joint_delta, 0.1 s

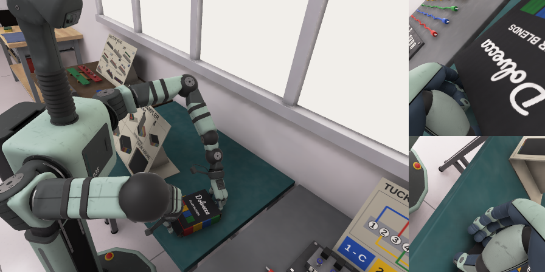R joints 113 8 39 118 11 -7 -118, 326 1 889, 21 -6 -98, -59 79 -17, 27, tips 13 20 104, 17 59 105, 3 59 105, -10 60 102. L joints 101 42 40 100 8 -8 -80, 471 139 864, -16 -13 -98, -61 79 0, 10, tips 14 -24 90, 15 -55 91, 5 -37 62, -8 -34 56. Torso joints 791. Base. Camera 485 -536 1689, -8 81 -59, 99 14 6

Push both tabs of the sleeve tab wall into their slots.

R497497500492500497501501t500500500i500500500m500500500r499501501 L500500500501500501500501t501500501i499500500m500500501r500500501 B500500500
